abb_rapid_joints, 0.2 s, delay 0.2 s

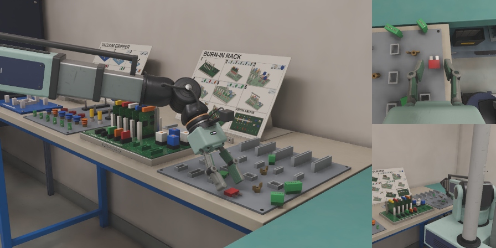R joints 36 80 74 75 -37 -59 68, 534 -500 31, 0 -65 -76, -100 1 -1, 47. Torso joints 679. Base. Camera -149 -1077 390, 67 70 -25, 73 -69 0
MoveAbsJ [36.1,79.7,74.2,74.8,-37.4,-59.3,68.2], vmax, fine, tool0;
g_MoveTo 47.1;
Set_torso [679.2];
Set_base [0.0,0.0,0.0];

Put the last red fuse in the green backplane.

MoveAbsJ [36.2,78.8,75.5,76.1,-37.7,-58.5,68.7], vmax, fine, tool0;
Set_base [-0.2,0.0,0.0];
